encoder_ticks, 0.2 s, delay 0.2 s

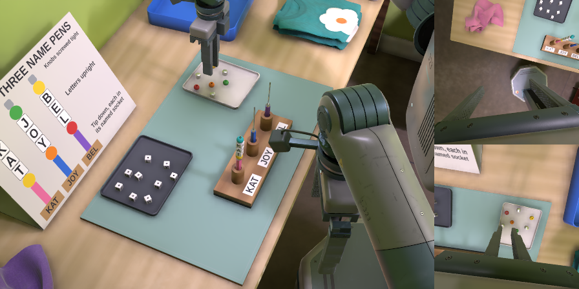R joints 108 53 -114 109 -82 77 -104, 567 -315 107, -1 1 -100, -38 -93 -1, 26. L joints 132 63 -94 133 127 -101 73, 363 299 332, 0 0 -100, 0 -100 0, 128. Torso joints 625. Base. Camera 513 771 1098, 2 -64 -77, -100 -3 0
3279,2649,749,3293,1112,2927,860,26,3547,2760,981,3559,3494,902,2882,128,625,0,0,2048

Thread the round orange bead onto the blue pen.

3224,2666,732,3280,1057,2888,846,26,3547,2760,981,3559,3494,902,2882,128,625,0,0,2048
